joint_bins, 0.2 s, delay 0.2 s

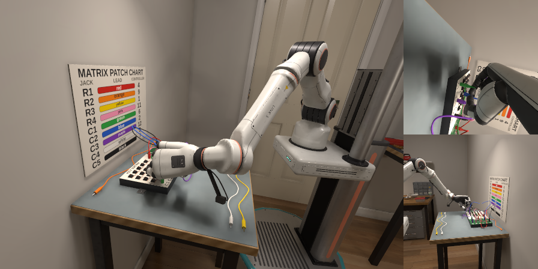R joints -45 52 83 114 -73 -99, 710 290 67, 33 -81 -49, 93 36 3, 0, tips 25 52 154, 26 76 157, 9 65 86, -14 62 78, -32 60 70. Torso joints 516. Base. Camera 587 861 413, 0 -94 -34, -100 -3 9

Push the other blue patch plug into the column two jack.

129 129 125 132 130 119 0 128 130 127 129 126 127 128 128 128 128 128 128 128 128 128 128 128 128 128
